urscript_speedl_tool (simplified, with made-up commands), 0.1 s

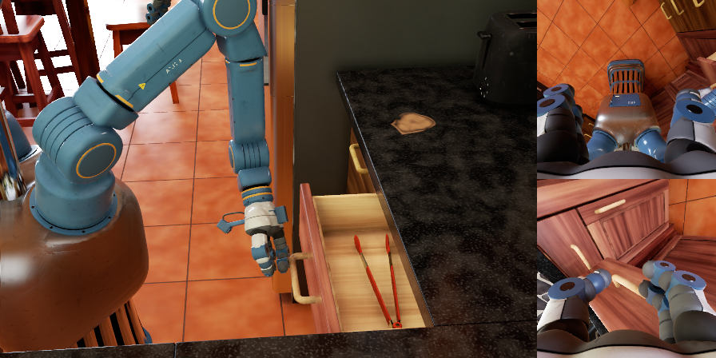R -6 772 849, 19 68 -71, 29 65 70, 34, tips 0 -30 116, 15 28 117, -14 27 117. L -205 456 1299, 0 100 0, 81 0 -59, 115, tips 0 72 116, 15 -71 117, -15 -71 117. Camera 1588, -1 56 83, 100 1 0

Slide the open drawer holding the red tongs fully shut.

right: speedl(in_tool([-0.166, 0.052, 0.050, -0.25, -0.53, -0.19]), a=5)
right: rq_move(175)
right: set_thumb([0.000, 0.000, 0.000])
right: set_index([0.000, 0.000, 0.000])
right: set_middle([0.000, 0.000, 0.000])
left: speedl(in_tool([0.000, 0.000, 0.000, 0.00, 0.00, 0.00]), a=5)
left: rq_move(0)
left: set_thumb([0.000, 0.000, 0.000])
left: set_index([0.000, 0.000, 0.000])
left: set_middle([0.000, 0.000, 0.000])
